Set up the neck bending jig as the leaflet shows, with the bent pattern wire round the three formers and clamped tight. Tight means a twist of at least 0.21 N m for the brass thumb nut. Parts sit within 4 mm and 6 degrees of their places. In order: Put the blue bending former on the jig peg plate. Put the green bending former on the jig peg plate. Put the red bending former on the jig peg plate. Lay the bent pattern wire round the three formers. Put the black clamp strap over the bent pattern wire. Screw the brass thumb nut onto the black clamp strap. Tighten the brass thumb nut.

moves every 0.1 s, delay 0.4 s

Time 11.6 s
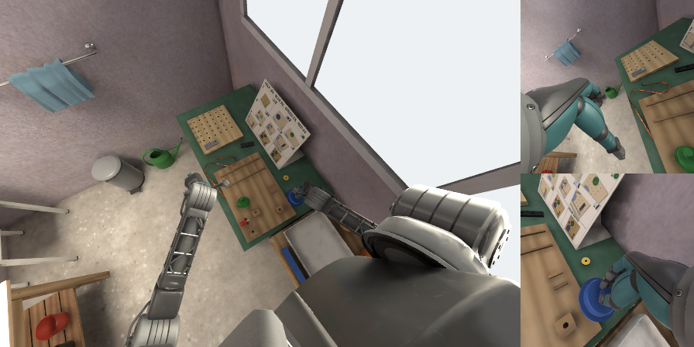C569 R544709304472595488546524585011t515532624i524556625m506562626r490543556e610633233 L443675300500600499567499426096t515512623i521394624m504394625r487393622e435636194

R457499536504501491500e453517541
R457499534504501491500e454511546
R459498534504501492500e455505545
R468498529503502493500e464501539
R476499519502501495500e475498530
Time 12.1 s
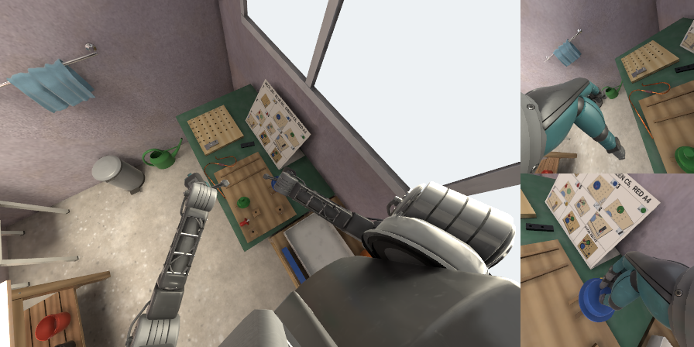C569 R522708323487599494552511585011t515533624i524556625m506562626r490543556e587646254 L443675300500600499567499426096t515512623i521394624m504394625r487393622e435636194

R489500509e488498518
R497500503
R500500500
hold
hold
